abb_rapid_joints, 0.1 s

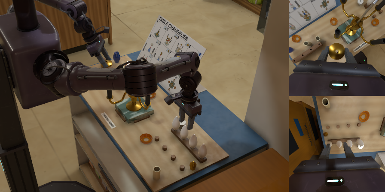R joints 121 54 -135 92 -70 17 -57, 505 -366 1009, 0 0 -100, -1 100 0, 43. L joints 97 72 -103 136 -58 -14 -69, 417 167 1019, 36 -30 -88, -63 -78 0, 51. Torso joints 791. Base. Camera -199 -1228 2022, 40 67 -62, 86 -50 1
T_ROB_R: MoveAbsJ [120.9,53.6,-134.7,91.8,-70.4,16.8,-56.7], vmax, fine, tool0;
T_ROB_R: g_MoveTo 43.4;
T_ROB_L: MoveAbsJ [97.5,71.9,-102.9,135.7,-58.2,-13.6,-69.4], vmax, fine, tool0;
T_ROB_L: g_MoveTo 51.1;
Set_torso [790.5];
Set_base [0.0,0.0,0.0];

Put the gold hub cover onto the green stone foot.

T_ROB_R: MoveAbsJ [121.0,53.8,-134.8,91.9,-70.4,16.8,-56.7], vmax, fine, tool0;
T_ROB_L: MoveAbsJ [101.1,59.1,-97.8,133.2,-64.3,-10.9,-56.8], vmax, fine, tool0;
T_ROB_L: g_MoveTo 41.3;
